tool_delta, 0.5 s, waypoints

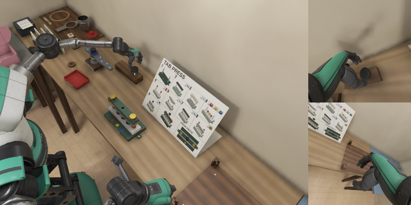R 12 806 278, 1 100 0, 91 0 41, 50, tips 15 14 124, 24 79 126, 7 79 126, -10 40 66, -21 39 59. L -106 947 1085, 0 100 0, -57 0 -82, 60, tips 15 -10 124, 24 -84 125, 6 -84 125, -10 -40 66, -21 -39 59. Base. Camera 1064, 0 77 64, 100 0 0

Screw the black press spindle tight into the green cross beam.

R500500500500500500501t500500500i500500500m500500500r500500500l500500500 L498505528500501499501t500500500i500500500m500500500r500500500l500500500 B500500500
